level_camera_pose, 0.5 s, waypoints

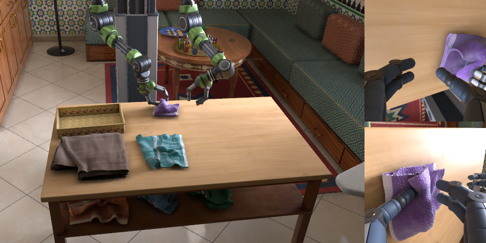R -54 984 1822, 70 71 7, 70 -71 7, 33, tips 0 -26 146, 12 25 147, -12 24 147. L 110 960 1800, -38 93 -3, -92 -38 -8, 32, tips 0 25 145, 12 -24 147, -12 -24 146. Base. Camera 1036, 3 52 85, 100 -5 0
R487746706570571507570429507033t500500500i500500500m500500500 L528740700462593497408462492032t500500500i500500500m500500500 B500500500

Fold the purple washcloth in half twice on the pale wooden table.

R488745706570571508570429507042t500494500i500504500m500504500
